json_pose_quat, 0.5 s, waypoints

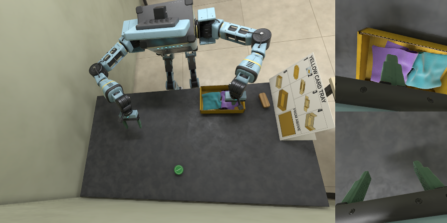R 660 -261 915, 48 1 -88, 1 -100 -1, 84. L 528 381 895, 0 0 -100, -4 -100 0, 0. Base. Camera 1005 218 2036, -36 -20 -91, -2 98 -21
{"right": {"position": [0.660, -0.261, 0.915], "rotation": [0.005, -0.969, -0.002, -0.247], "gripper": 0.084}, "left": {"position": [0.528, 0.381, 0.895], "rotation": [0.002, -1.000, 0.022, 0.000], "gripper": 0.000}, "base": [0.000, 0.000, 0.000]}

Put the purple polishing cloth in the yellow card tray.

{"left": {"position": [0.537, 0.386, 0.817], "rotation": [0.003, -1.000, 0.022, -0.002]}}
